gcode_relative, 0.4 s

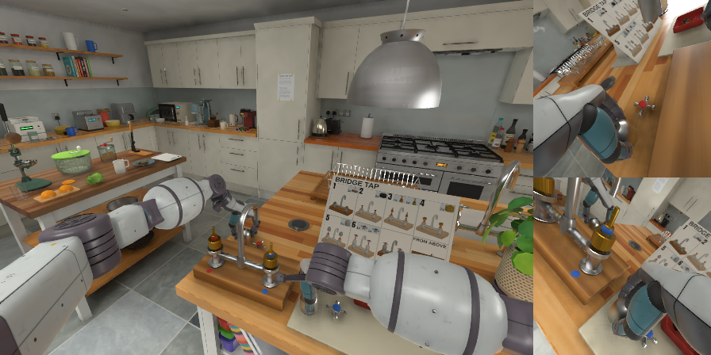R 667 120 44, 0 0 -100, 96 29 0, 43, tips 21 25 153, 30 89 154, 5 89 154. L 885 440 34, 0 0 -100, -69 72 0, 43, tips 21 -24 153, 30 -88 155, 6 -87 154. Base. Head 23 22. Camera 166 36 618, 85 36 -38, 39 -92 0

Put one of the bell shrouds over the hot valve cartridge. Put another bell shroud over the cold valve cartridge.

T1 G91 G1 X0.0 Y-0.1 Z8.8 A0.0 B0.0 C0.0 S28.4
T2 G91 G1 X0.2 Y0.3 Z10.0 A0.0 B0.0 C0.0 S28.7
T2 M100 (thumb) 0.8 -1.1 -0.1
T2 M100 (middle) -0.4 1.4 -0.4
